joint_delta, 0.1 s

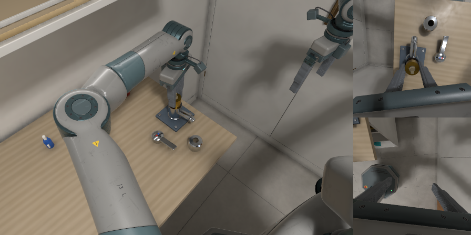R joints 8 110 9 125 -64 92 -145, 376 -471 204, 0 0 -100, 0 -100 0, 128. L joints 102 0 -96 74 -77 88 -79, 619 -112 104, 0 0 -100, -46 89 0, 41. Torso joints 587. Base. Camera 155 218 771, 48 -35 -81, -57 -82 2

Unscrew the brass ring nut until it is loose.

L521498467501531475831460 B500500500
